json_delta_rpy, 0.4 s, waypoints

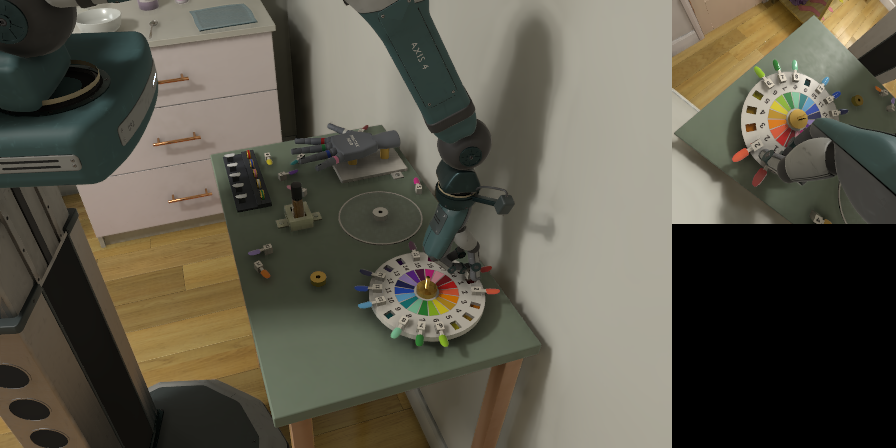R 631 11 852, 58 12 -80, -79 -16 -60, 0, tips 45 49 118, 21 47 121, 5 34 82. Base. Camera 393 -664 1517, 2 77 -64, 100 -4 -2

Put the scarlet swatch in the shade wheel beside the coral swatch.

{"arm": {"position": {"x": 0.2, "y": -0.1, "z": -1.3}, "rotation": {"roll": 0.0, "pitch": -0.2, "yaw": 0.1}, "thumb": {"thumb_x": -1.6, "thumb_y": 1.5, "thumb_z": 0.0}, "index": {"index_x": 0.0, "index_y": -0.8, "index_z": -0.3}, "middle": {"middle_x": 0.0, "middle_y": 0.1, "middle_z": 0.0}}}
